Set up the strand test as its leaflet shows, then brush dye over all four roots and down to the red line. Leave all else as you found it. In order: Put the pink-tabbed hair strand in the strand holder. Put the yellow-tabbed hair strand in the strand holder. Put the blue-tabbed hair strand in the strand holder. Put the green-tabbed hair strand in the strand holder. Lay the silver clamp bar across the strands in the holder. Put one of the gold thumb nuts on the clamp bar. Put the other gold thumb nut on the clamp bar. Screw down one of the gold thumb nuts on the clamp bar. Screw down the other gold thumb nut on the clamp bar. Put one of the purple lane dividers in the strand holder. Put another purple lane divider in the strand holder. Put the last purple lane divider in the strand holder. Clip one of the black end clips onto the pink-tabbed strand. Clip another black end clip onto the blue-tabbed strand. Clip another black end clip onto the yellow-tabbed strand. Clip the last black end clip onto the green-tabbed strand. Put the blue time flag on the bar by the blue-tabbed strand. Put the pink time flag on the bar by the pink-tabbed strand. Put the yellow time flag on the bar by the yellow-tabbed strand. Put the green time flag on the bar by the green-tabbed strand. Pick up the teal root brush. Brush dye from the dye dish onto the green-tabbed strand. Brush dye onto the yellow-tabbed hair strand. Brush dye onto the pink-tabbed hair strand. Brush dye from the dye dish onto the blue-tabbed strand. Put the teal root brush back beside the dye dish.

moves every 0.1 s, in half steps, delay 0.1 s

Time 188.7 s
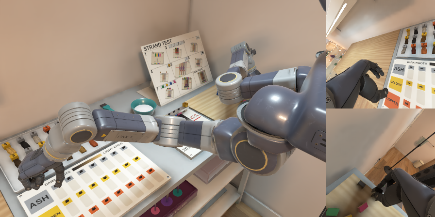C534 R612653505503600506588500452002t515534624i517557625m506544566r490541558l479540553e561612438 L431633358501600500600499498036t516479624i524428626m506428625r490460566l478461560e509619395

R450500456500434498500m500501497r500501498e491526382
R450500456500432500500e503526384
R450500456500432500500l500501499e513522387
R452500456498434500500r499501499
R450500456498434500500
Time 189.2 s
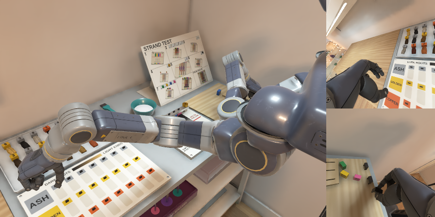C534 R598653493499600507599500515002t515534624i517557625m506545563r490542556l478541551e562618405 L431634358501600500600499498036t516479624i524428626m506428625r490460566l478461560e509619395

R450500458500432500500
R450500458500432500500e546516410
R450500456498432500500e548512420
R450500456498432500500e551512430
R450500458500434500500e553512438
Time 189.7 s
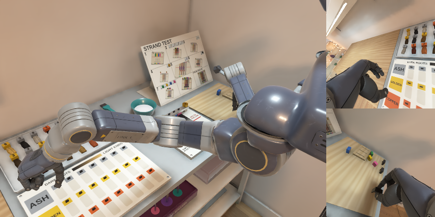C534 R583653481496600505569499573002t515534624i517557625m506545563r490542556l478542551e576623381 L431634358501600500600499498036t516479624i524428626m506428625r490460566l478461560e509619395

R450500458500434502500
R450500458498432502500
R450500458498432500500
R450500458500432500500t503516494r500501500
R450500458500432500500
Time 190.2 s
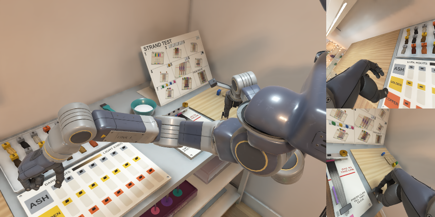C534 R568653468493600501510500599002t515534624i517557625m506545563r490542556l478542551e590627370 L431634358501600500600499498036t516479624i524428626m506428625r490460566l478461560e509619396

R452498458500432500500
R450500458498432500500
R450500458498434502500
R454504460500438502500e506516510
R467520469500452500500
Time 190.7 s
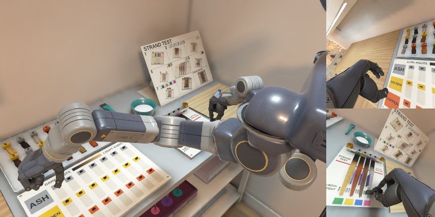C534 R553653457494600496448500586002t516534624i517557625m506545563r490543556l478542551e596632370 L431634358501600500600499498036t516479624i524428626m506428625r490460566l478461560e509619396

R477536479500466500500
R489538488498482502500
R500530498500494502500
R502516500
hold
